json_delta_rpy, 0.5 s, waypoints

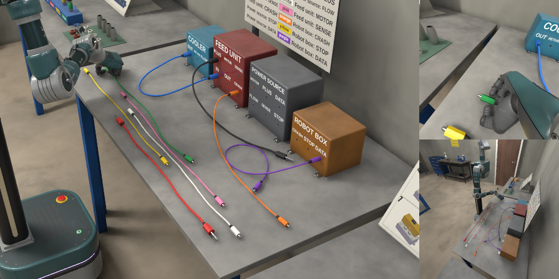R 373 60 -3, -2 43 -90, 100 2 -1, 11, tips 17 28 106, 17 66 107, 6 43 74, -10 40 66, -21 39 60. Base. Camera -222 -1772 989, 40 72 -57, 87 -49 0

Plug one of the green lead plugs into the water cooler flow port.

{"arm": {"position": {"x": 0.0, "y": 0.0, "z": -0.2}, "grip": 0.03, "thumb": {"thumb_x": 1.0, "thumb_y": 5.4, "thumb_z": 0.0}, "index": {"index_x": 1.4, "index_y": -8.7, "index_z": 0.3}, "middle": {"middle_x": -0.1, "middle_y": 0.2, "middle_z": 0.6}, "ring": {"ring_x": -0.1, "ring_y": 0.0, "ring_z": 0.1}, "little": {"little_x": 0.4, "little_y": 0.0, "little_z": 0.1}}, "base": {"forward": 0.1, "left": 0.0, "turn_left": 0.0}}
